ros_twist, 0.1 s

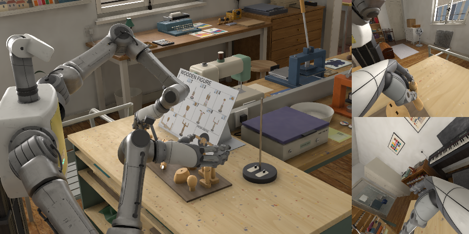R 575 -207 328, 73 67 -15, 65 -74 -14, 104, tips 9 -10 133, 25 112 135, 7 113 135, -11 113 131. L 423 393 122, -7 49 -87, 99 15 0, 15, tips 16 -34 134, 26 -66 136, 6 -65 135, -11 -45 61. Base. Camera 328 -1374 939, 12 91 -40, 99 -15 -5

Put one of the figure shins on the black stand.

right_twist: {linear: {x: -0.005, y: 0.001, z: 0.003}, angular: {x: 0.00, y: 0.00, z: 0.00}}
right_gripper: {position: 0.104}
right_thumb: {thumb_x: 0.000, thumb_y: 0.000, thumb_z: 0.000}
right_index: {index_x: 0.000, index_y: 0.000, index_z: 0.000}
right_middle: {middle_x: 0.000, middle_y: 0.000, middle_z: 0.000}
right_ring: {ring_x: 0.000, ring_y: 0.000, ring_z: 0.000}
left_twist: {linear: {x: 0.109, y: -0.073, z: 0.122}, angular: {x: 0.02, y: 0.00, z: -0.61}}
left_gripper: {position: 0.000}
left_thumb: {thumb_x: 0.000, thumb_y: -0.020, thumb_z: -0.010}
left_index: {index_x: 0.000, index_y: 0.010, index_z: -0.005}
left_middle: {middle_x: 0.001, middle_y: 0.012, middle_z: -0.005}
left_ring: {ring_x: 0.000, ring_y: -0.014, ring_z: -0.002}
cmd_vel: {linear: {x: 0.000, y: 0.000}, angular: {z: 0.00}}
